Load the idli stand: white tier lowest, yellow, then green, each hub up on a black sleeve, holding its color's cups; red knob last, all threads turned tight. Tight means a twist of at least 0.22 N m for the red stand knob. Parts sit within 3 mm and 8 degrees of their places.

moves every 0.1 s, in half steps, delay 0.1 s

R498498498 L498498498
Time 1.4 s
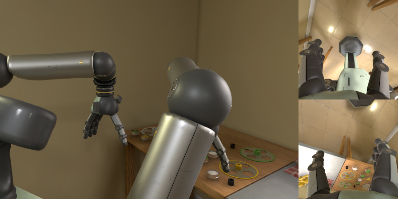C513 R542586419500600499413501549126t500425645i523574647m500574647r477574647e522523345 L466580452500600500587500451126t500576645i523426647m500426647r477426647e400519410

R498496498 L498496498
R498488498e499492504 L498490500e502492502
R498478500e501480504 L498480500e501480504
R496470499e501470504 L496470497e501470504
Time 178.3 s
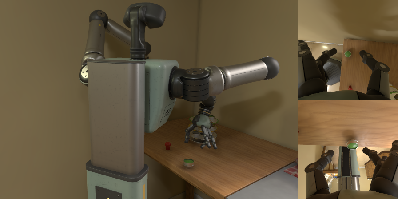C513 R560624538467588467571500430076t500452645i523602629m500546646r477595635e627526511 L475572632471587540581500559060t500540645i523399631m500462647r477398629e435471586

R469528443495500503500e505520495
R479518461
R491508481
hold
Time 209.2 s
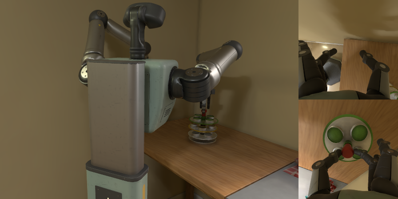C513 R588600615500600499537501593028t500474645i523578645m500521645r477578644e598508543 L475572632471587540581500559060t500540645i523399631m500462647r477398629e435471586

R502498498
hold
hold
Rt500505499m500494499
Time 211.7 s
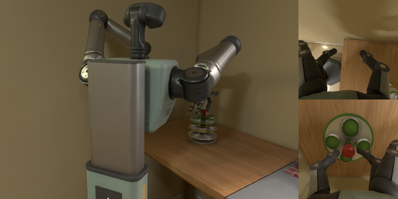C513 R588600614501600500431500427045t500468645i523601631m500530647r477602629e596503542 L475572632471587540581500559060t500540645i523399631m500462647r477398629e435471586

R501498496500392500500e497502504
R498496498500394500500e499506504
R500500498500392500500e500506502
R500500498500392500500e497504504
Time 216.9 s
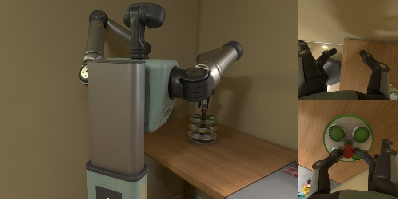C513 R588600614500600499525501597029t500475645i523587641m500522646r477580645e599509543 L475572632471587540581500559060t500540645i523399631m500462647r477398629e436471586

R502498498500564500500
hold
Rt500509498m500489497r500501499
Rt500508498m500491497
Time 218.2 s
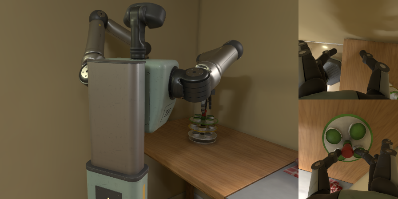C513 R588600615501600500531499595035t500472645i523587641m500525646r477580645e599508543 L475572632471587540581500559060t500540645i523399631m500462647r477398629e435471586

R498498498500394500500t500496500i500508494r500516490
R498498498500392500500t500499500i500508494r500513491
R497498495500394500500i500508493m500501500r500510493e494496503
R499498496500394500500i500506495r500506495
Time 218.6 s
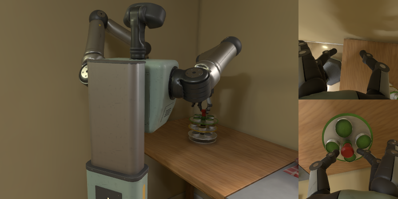C513 R588600615500600500445500584045t500467645i523599632m500530646r477598633e596504542 L475572632471587540581500559060t500540645i523399631m500462647r477398629e435471585

R501498496500392498500i500503497r500504496e497504504
R498498498500392498500i500504496r500502498e501510504
R498500498500392500500
R500500498500394500500r500501499e497504504
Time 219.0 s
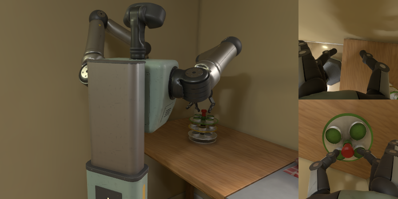C513 R588600615500600500402500518045t500468645i523599632m500530646r477602630e596503542 L475572632471587540581500559060t500540645i523399631m500462647r477398629e435471586

R499498496500392498500
R501498496500394498500e498502502
R501496496500394500500e501508504
R501498496500392500500
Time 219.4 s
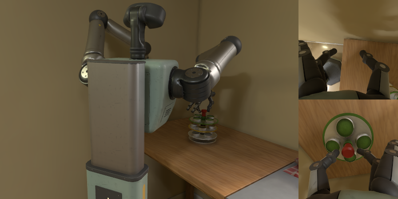C513 R588600614500600500419500441045t500468645i523599632m500530646r477602629e597504542 L475572632471587540581500559060t500540645i523399631m500462647r477398629e435471586

R500500498500394500500e497504504
R498498498500392498500e501510504
R500498498500392498500
R500498498500392500500e497504504
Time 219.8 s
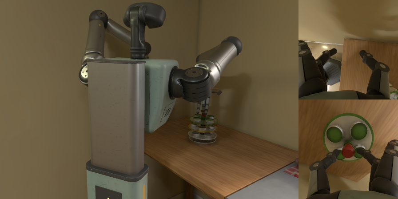C513 R588600614501600500487500401045t500468645i523599632m500530646r477602629e597503542 L475572632471587540581500559060t500540645i523399631m500462647r477398629e435471586

R498498498500394500500
R500500498500394500500e498504502
R500498498500394498500e499508504
R500498498502394500500e499506504
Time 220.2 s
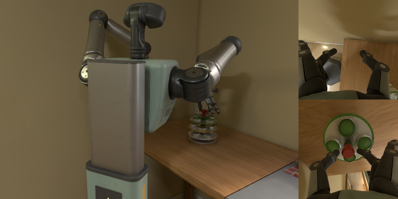C513 R588600614501600500562500422045t500468645i523599632m500530646r477602629e597504542 L475572632471587540581500559060t500540645i523399631m500462647r477398629e435471586

R500498498500394500500e497504504
R501498496500394498500e497504506
R498498498500392498500
R498500498500400500500e489492505
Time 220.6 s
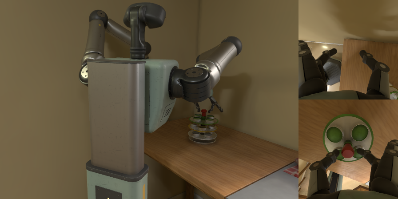C513 R588600614501600500598500480045t500468645i523599632m500530646r477602629e597504542 L475572632471587540581500559060t500540645i523399631m500462647r477398629e435471586

R498498498500438500500
R500498498500478500500
hold
hold
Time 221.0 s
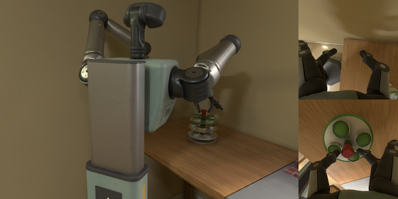C513 R589600615500600500598500518045t500468645i523599632m500530646r477602629e596502542 L475572632471587540581500559060t500540645i523399631m500462647r477398629e435471586

R498498498t500502500i500504497m500499500
R498496498t500505500m500495500
Rt500508500m500492500
R500498498500500502500t500501500m500499500
Rt500504499i500499501m500495499r500499502
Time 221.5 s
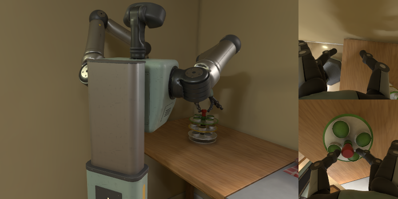C513 R588600615500600500598500518035t500472645i523602630m500525646r477602629e596502542 L475572632471587540581500559060t500540645i523399631m500462647r477398629e436471586

R500500498500506500500t500508498i500496504m500489497r500496504
R498498498500532500500t500511497i500494505m500485496r500494505
R498498498500562500500i500493505r500494505
R500498498500586500500t500510498i500494505m500487497r500494505
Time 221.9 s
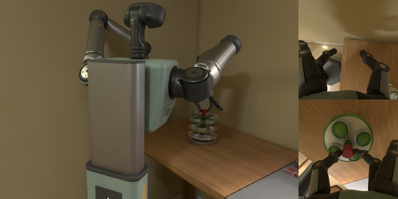C513 R588600615500600500600500502029t500475644i523598633m500521646r477598633e597504542 L475572632471587540581500559060t500540645i523399631m500462647r477398629e436471586

R499498496500602500500i500493505r500494505
R498498498498606500500i500493504m500487496r500493505
R498500498498606500500i500494504
R498500498500608500500i500493504e499510504
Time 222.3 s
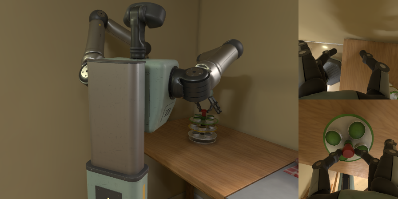C513 R588600614500600500581500441029t500475645i523590639m500522646r477592638e599507543 L475572632471587540581500559060t500540645i523399631m500462647r477398629e435471586

R498498498500608500500i500493504r500496502e496498501
R498498498500606500500e495500503
R498500498500606500500i500496502r500495503e495500505
R498498498500608500500i500496502r500495503
